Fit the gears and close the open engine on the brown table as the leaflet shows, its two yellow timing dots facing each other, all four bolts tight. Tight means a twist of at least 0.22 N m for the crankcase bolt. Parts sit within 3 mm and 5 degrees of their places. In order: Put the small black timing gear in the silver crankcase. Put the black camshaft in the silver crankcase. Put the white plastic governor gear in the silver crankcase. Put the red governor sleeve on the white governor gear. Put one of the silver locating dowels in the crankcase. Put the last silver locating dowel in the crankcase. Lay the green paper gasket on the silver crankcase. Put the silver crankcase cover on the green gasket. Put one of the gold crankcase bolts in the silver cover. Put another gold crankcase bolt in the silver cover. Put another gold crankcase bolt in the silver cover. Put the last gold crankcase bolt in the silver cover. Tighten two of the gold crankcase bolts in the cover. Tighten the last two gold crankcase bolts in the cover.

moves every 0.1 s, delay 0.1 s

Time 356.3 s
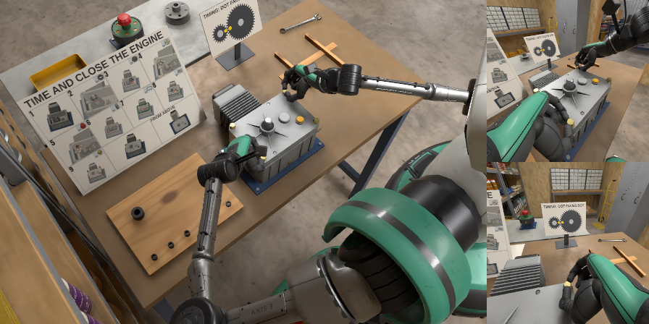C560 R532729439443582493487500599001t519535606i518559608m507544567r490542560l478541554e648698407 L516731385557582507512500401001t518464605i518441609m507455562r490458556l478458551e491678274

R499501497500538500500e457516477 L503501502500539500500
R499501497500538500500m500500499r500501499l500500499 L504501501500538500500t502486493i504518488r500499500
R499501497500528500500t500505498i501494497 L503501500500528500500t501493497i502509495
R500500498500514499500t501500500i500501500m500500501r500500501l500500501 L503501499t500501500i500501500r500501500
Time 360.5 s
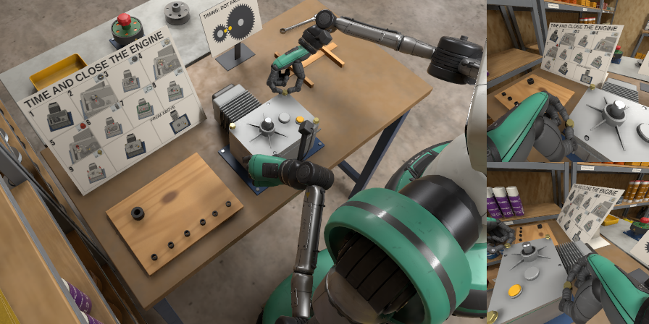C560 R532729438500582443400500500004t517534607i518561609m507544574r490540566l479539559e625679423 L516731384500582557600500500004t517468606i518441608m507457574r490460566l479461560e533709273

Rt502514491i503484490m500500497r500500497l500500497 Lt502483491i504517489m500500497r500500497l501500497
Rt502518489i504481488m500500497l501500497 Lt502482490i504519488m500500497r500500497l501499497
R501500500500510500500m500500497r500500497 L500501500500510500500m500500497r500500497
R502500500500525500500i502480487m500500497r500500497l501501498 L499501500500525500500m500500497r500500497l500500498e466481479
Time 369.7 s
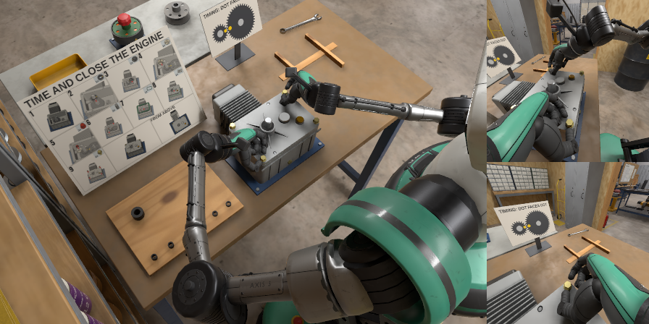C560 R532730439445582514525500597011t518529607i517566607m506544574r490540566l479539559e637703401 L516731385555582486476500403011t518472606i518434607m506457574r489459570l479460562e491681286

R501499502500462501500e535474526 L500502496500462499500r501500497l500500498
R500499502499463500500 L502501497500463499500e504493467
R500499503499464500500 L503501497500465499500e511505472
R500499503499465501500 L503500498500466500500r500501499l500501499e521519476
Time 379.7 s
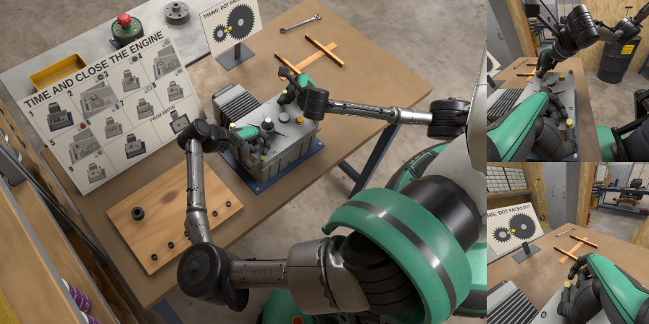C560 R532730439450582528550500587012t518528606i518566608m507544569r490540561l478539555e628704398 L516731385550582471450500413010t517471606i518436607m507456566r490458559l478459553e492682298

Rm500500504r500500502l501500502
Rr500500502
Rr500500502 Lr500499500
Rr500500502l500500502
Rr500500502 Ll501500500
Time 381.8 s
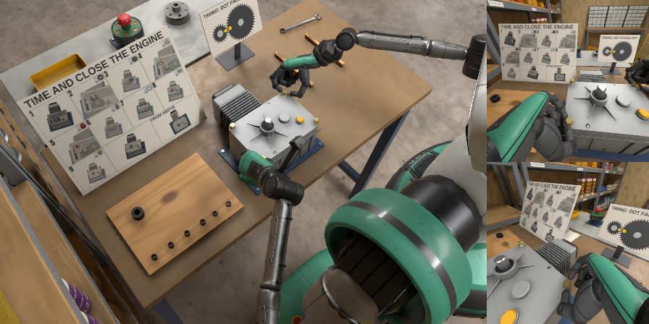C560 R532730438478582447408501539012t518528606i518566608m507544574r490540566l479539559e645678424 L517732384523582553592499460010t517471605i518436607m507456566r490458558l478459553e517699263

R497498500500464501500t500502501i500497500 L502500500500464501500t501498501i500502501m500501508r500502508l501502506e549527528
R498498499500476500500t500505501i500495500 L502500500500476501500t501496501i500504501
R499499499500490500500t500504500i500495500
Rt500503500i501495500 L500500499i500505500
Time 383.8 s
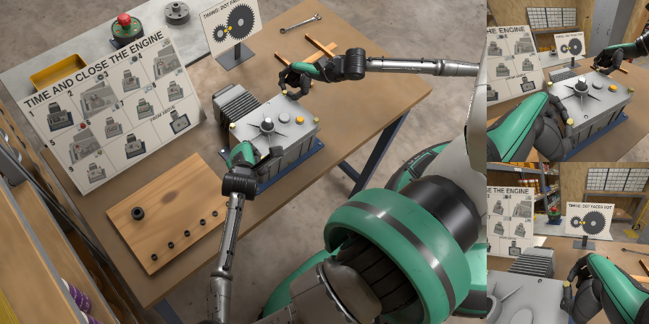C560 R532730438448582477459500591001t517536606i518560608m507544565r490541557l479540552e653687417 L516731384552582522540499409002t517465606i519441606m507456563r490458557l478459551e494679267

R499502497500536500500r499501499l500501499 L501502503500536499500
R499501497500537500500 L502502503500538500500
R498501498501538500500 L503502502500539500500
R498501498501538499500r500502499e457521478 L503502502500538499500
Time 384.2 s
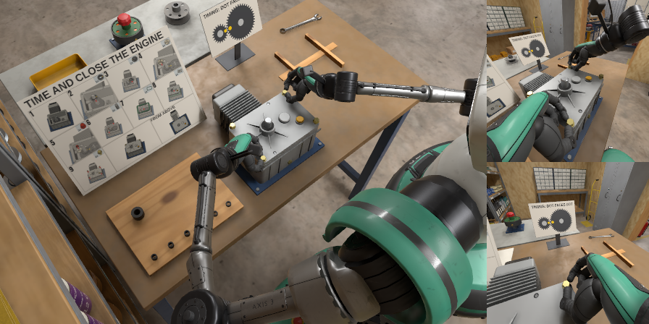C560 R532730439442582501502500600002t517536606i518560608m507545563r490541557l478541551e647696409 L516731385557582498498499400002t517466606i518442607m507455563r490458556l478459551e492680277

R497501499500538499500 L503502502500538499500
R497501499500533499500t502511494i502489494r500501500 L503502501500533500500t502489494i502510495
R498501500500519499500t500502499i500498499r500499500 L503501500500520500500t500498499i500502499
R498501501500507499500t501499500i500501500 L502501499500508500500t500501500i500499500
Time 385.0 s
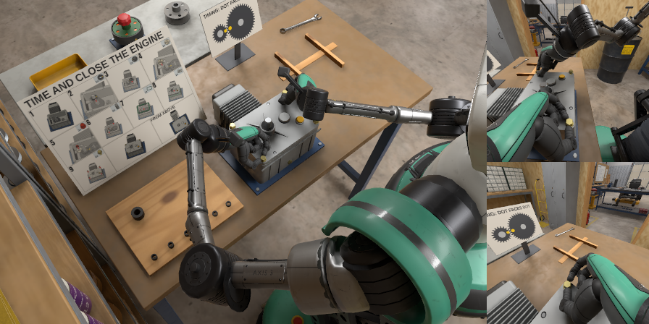C560 R532730439450582529550500587006t517533606i518562607m507545563r490542556l478541551e627703399 L516731385550582471450500413006t517468607i518439607m507455563r490458556l478459551e493683298

Rm500499502r500499502l500499501 Lt500505500i499496501m500501506r500501505l500501504
Rm500499505l501498503 Lt500503500i499497501m500500506r500501505l501503506
Rt501499500m500498507r500499506l501498505 L501501500m500500506r500501509l501501508
R501500501500494500500m500499507r500499504 L501502500500495500500t500499500m500501505r499501508l500501507
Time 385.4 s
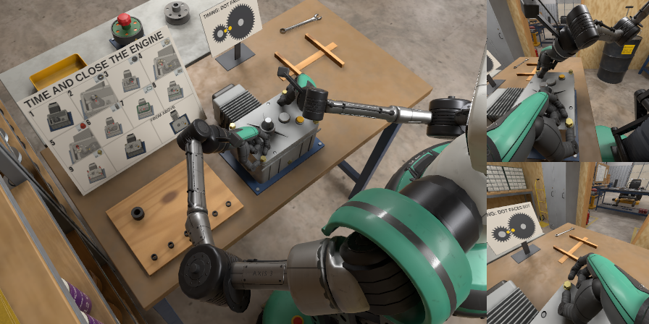C560 R532730439450582529550500587011t517529606i517565608m507543568r490540560l479539554e627703399 L516731384550582472450500413012t517472606i517435608m507456570r490460562l479461557e493683297

R501500502500481500500m500500506e526494513 L500502499500481500500m500501504r499500507l500500505
R502500502500469500500r500500502l500500502 L499503497499469500500r500499505l500499504
R502500502500464500500r500500502 L499503495499463499500r500499503l500500502
R502500501499462501500r500500502l500500502 L500503495499462499500r500500502l501500500
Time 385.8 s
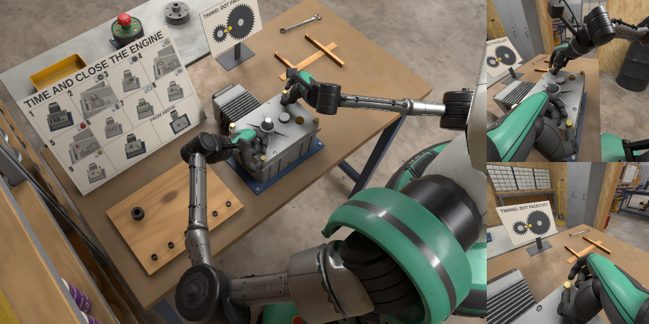C560 R532730439445582513523500597011t518529606i517566608m507543573r490540563l479539557e636701403 L516731385555582487477500403011t517472607i517434608m507457574r490460570l479461563e492683288

R500500502499462501500r500500502l500500502e537474524 L500503495499462499500r500500502l500499498
R500500502499462500500r500500502 L500503496499462499500r501500501l500499497
R500500503499464500500 L501503497499464499500t500501500r501500499l500500498
R500500503499465501500 L503502497500465499500r500500494l500501498
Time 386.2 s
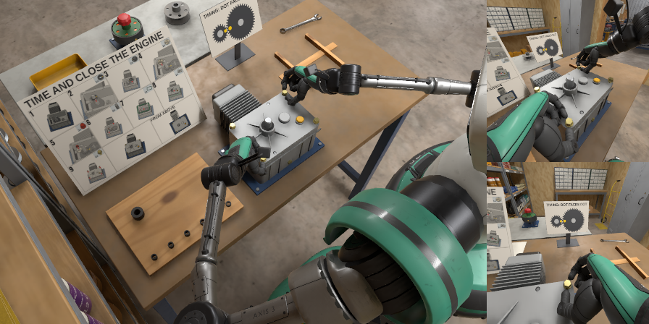C560 R532730438446582484472500596011t518529606i517565607m507543573r490540565l478539559e650692412 L516731384554582516528500404010t518471606i518435607m507457574r490459572l479460561e492678271

R500500503499466501500 L504502498500466499500e525525479
R500500503500467500500 L503501498500467499500r500500498e536538483
R500500503500468500500t499499500 L501501498500466500500i500499501r500500499
R499500504500468500500 L500501498500466500500i500499502
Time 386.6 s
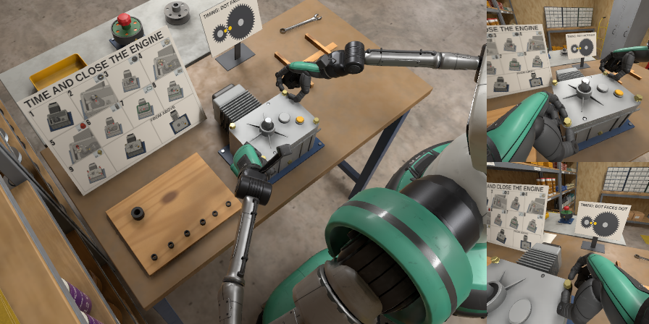C560 R532730438461583459427501569011t518529606i517565607m507543573r490540566l478539559e651678423 L517731384540582541572500430011t517472606i518435607m507457574r490460567l479461560e505689262

R498499504499467500500 L500501499500465500500
R497499502499464501500 L501502499499463500500e550539512
R497499501499462501500 L501502499499462500500i499499501
R497499500500462501500m500500501 L502502499499461500500
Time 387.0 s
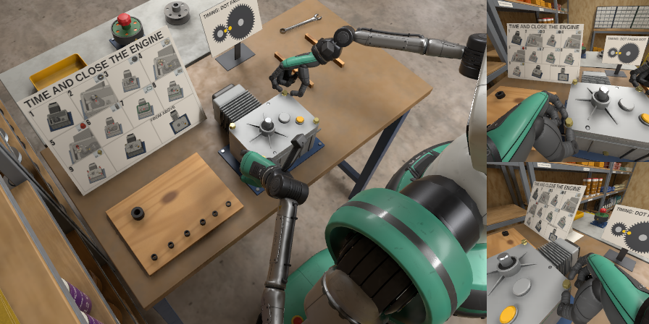C560 R532730438481582446406501533012t517528606i517565607m507543573r490540566l478539559e643677425 L517731384520582554594500466011t517472606i518435608m507457574r490460566l479461559e519701264

R497499499500470501500t500505500i500495500 L502501499500469500500t500495500i500505500
R498499499500484500500 L502501500500483500500
Ri500495500 Li501506499
Rt500502500i500495500 Lt500500499i501503498
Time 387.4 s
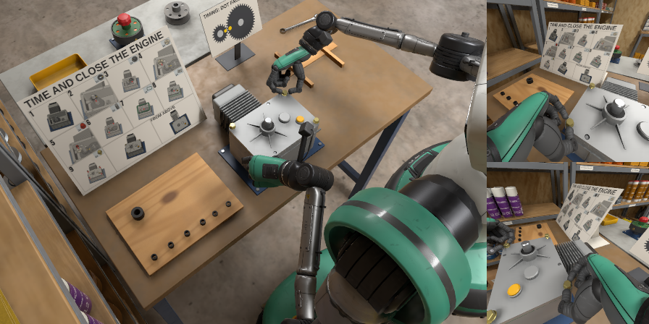C560 R532730438500582442400500500006t517532606i518562608m507543574r490540566l478539559e626677424 L516732384501582558600499500006t518468606i518437608m507457574r490460566l479461559e535710272

R501500500500500500500i500500499 Lt500500499i501504498m500500499r500500498l500500499
Rt500502500i500501499 Lt500499499m500500498l500499498
Rt500503500 Li500503499m500500498r500500497
Rt500503500 Lt500498500i500504499m500500498
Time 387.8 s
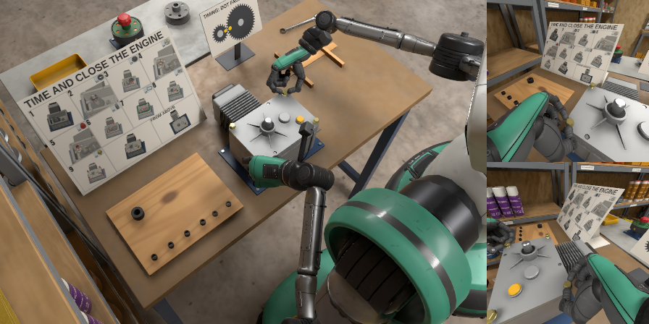C560 R532730438500582442400500500004t517534606i518562608m507543574r490540566l478539559e626677424 L516732384500582558600499500004t518467605i518440607m507457572r490460565l478461558e535710272

R501500500500508500500t500499500 L500500500500508500500l501500499
R502501500501522500500t501505497i501493497m500500498r500500499l500500499 L499500501500522500500e469485482
R503501500501533500500t502510494i502489495m500500497r500500497l501500497 L498501501500533501500
R503500499500537500500t501511493i502488494m500500497 L499501501500537500500t500498499
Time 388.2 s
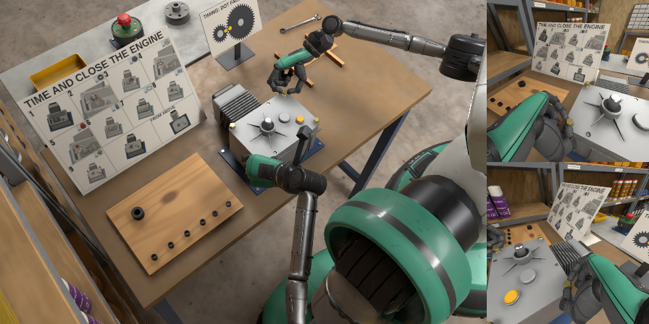C560 R532730438490582444402500519003t517535606i518562607m507544573r490540565l478539559e632678424 L516732384511582556598500481003t518467606i518440607m507457571r490460563l479460557e531708269

R503500499500536500500t502513493i503487493m500500497r500500497l501501497 L499501502500536500500
R503500498500534500500t502515492i503486492m500500497r500500497e531496497 L500501502500534500500e451461492
R502501497500532501500t503516491i503484490m500500497r500500497l500500498 L501501502500533500500
R501500496500531501500i502483489m500500497r500500497l500500498 L501501502500533499500
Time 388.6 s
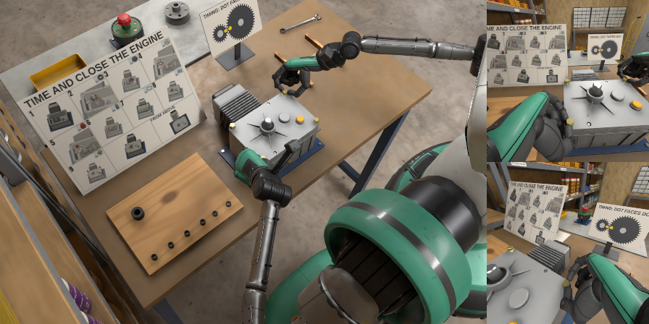C560 R532730438465583456422501563001t517537605i520561608m507544569r490540561l479540555e649677424 L516732384536582545578500437002t518466605i518440606m507457571r490460563l479460557e511694262

R500501496500531501500t503516491i502482488m500500497l500500498 L501501502500533499500
R500501496500533500500m500500497r500501498l500501498 L501502502499533500500
R500501497500534500500 L501502502499533500500i500503501
R499501497500535500500i503483490m500501497r500501498l500501498 L500502502500534500500
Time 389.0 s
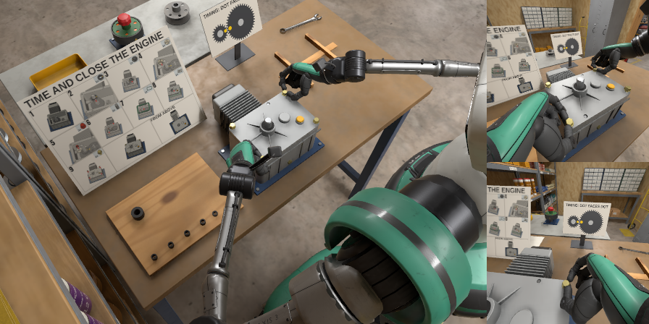C560 R532730439448582476457500590000t517537605i519560607m507544565r490540558l479540553e653683419 L516731384552582524542500409002t518466605i518440606m507457571r490460563l479460557e495680266

R498501497500536500500 L501502502500536500500e496507530
R498501497500538500500 L501502502500538500500
R497501498501538500500r499501499l500501499 L502502503500539499500
R497501498501538499500e455521478 L503502502500539499500
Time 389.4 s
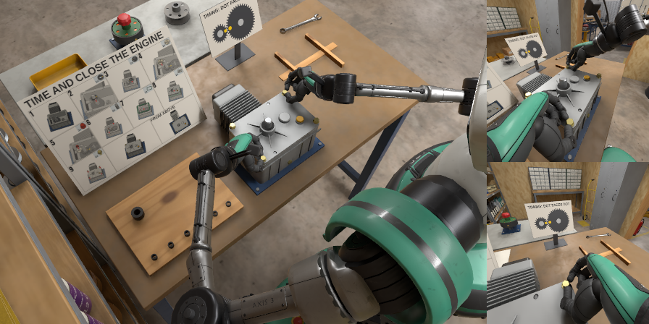C560 R533730439442582504507500600001t517536606i518559607m507545563r491541557l478541551e646696410 L516731385557582497494500400002t518466605i518441607m507457571r490460563l479460557e492680277

R496501499500538499500i503485490 L503502502500539499500t500498499i501504499
R496501499500529499500t502508496i502492496 L503502501499530500500t500499500i500502499
R497500501500515500500t500499500i499500500r501499500l500499500 L502502500499516500500t500501500i500500499
Ri499501500 Lt500502500i500499499
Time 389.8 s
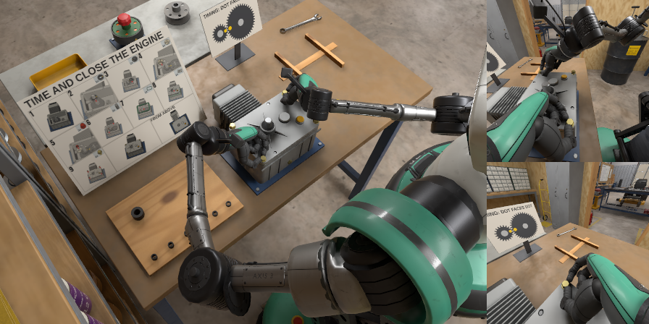C560 R532730438450582529550500587001t516536605i519560608m507545563r490541556l478542551e628703400 L516731385550582472451500413002t518465605i518440607m507457571r490460563l479460556e493683297

Rt500498501i499502500 Lt500503500i500498500
Rt501497502i500503500 Lt500503500i500498500
Rt501496501i500503500 Lt500504500i499497500
R500501500t501494502i500504500m500499505r500499502l501498502 Li499497500r500500499
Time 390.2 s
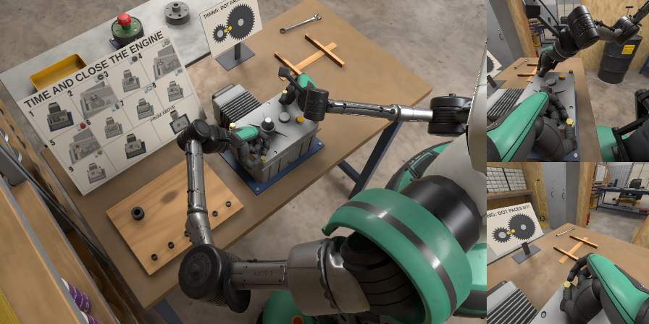C560 R532730439450581529550500587005t516533607i518562608m507545563r491541556l478541551e628703400 L516731385550582472450501413006t518468605i518438607m507457571r490460563l479460556e493683297

Rt500496501m500499506r499500505l501499505
Rt500498499m500500506r499500505 Li500499500
Rt500498499m499500506r500500503l500500506
Rm499500505r500501504 Ll500500501
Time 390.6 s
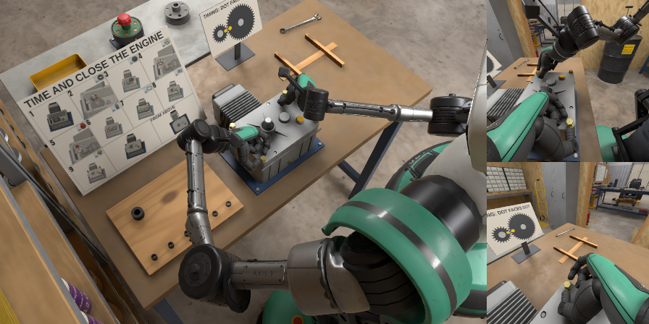C560 R532730439450582529550500587011t517529607i518566608m507544569r490540561l479540555e628703400 L516731385550582472450501413009t518470605i518436607m507457571r490460562l479460556e493683297

Rt500499500l500499503
Rr500500503
Rm500500501 Lr500501500
Rr500500502
R500500501500497499500r500500501 L501502499499497500500
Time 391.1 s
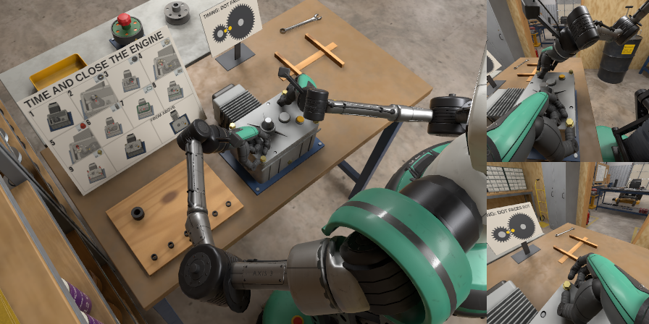C560 R532730439450582529550500587012t517528606i518566608m506543574r490540565l478539559e628703400 L516731385550582472450501413009t518470605i518436607m507457571r490460562l479461557e493683297

R500499502500484499500 L501502498499484499500
R501499502500471500500e537489519 L500503497498471499500
R502499502500464501500t500501500 L500503495498464500500r500499500l500499500
R502499501499462500500 L500503495499462500500
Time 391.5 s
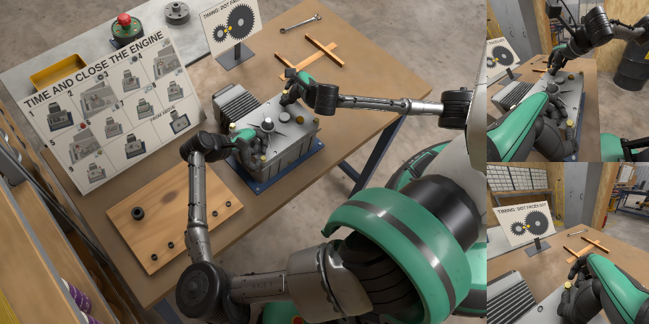C560 R532730439444582512520499598012t517528606i518566608m506543574r490540566l478539559e639699406 L516731385556582489480500402009t518470605i518435607m507457571r490461563l479460557e492682285

R501499502499462500500 L500503495499462499500l500500499
R500499502499462500500e531472523 L500503496499462499500l500501500
R500499503499463501500 L502502496500464499500e506495469
R500500503499465501500 L503502496500465499500e513507473
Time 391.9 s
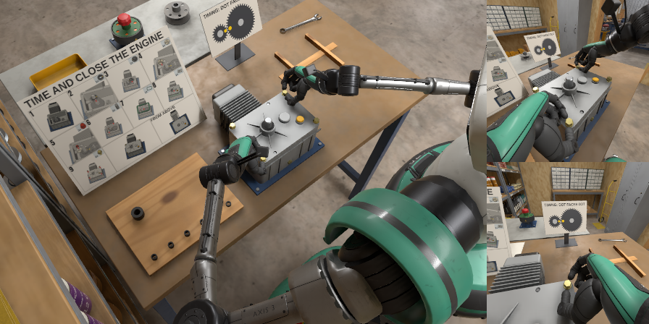C560 R532730438447583482468500595011t517529606i518566608m506543574r490540566l478539559e651689415 L516731384554582518531500405009t518470605i518436606m507457571r490460562l478461557e493678269

R500500503499466501500 L503502497500466499500e521519478
R500499502500467501500t500499500 L502502498500466500500
R500499504500468500500 L501501498500467500500i499499502
R499499504500468500500 L501501499500467500500
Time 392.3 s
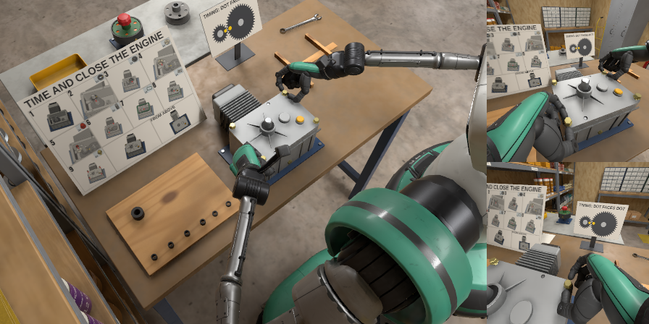C560 R532730438460582460429500571011t518528606i518566608m506543574r490540566l478539559e651678423 L517731384542581540570500429009t518470605i518436607m507457571r490460562l478461557e503687262

R499499504499468500500i499500500 L501501499500467500500
R498499502499466501500 L501502499499464500500e548539509
R497499501499464501500 L501502498499462500500
R496499500500462501500 L502502499499461501500
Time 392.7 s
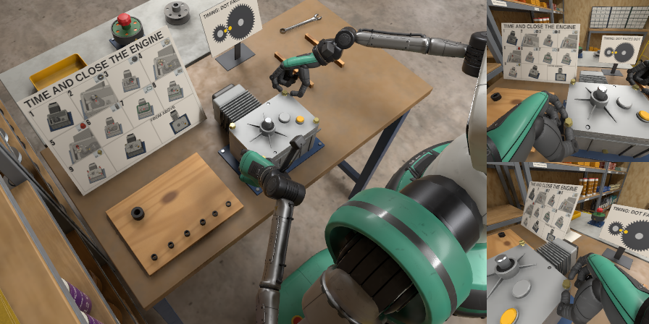C560 R532730438479582447407501537012t518528606i517566608m506543574r490540566l478539559e644676425 L517731384522581554593499462009t518470605i518436607m507457571r490460562l478461557e516699263

R497499500500466501500t500504500i501496500 L502501499500465501500t500498502i500503501m500500504r500500504l500500503
R498498500500479500500t500505500i501495500 L501501500500478500500t500497502i501504501
Ri501495500 Lt500496501i501505500
Ri500495500 Li500500499
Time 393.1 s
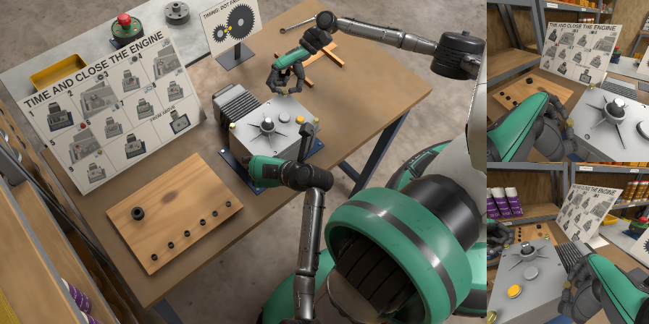C560 R532730438500582442400500500005t518532606i518562608m506543574r490540566l478539559e626676424 L516732384501581558600499500006t518468606i518438608m507457574r490460566l478461560e534710272

Rt500501500i500495500 Lt499497500
Rt500502500i499500500 Lt499499499i500505498m500500499r500500499l501500499
R501501500t500503500i500501499 Lm500500498r500500498l501500498
Rt500503500 Lt500500499m500500497r500500497
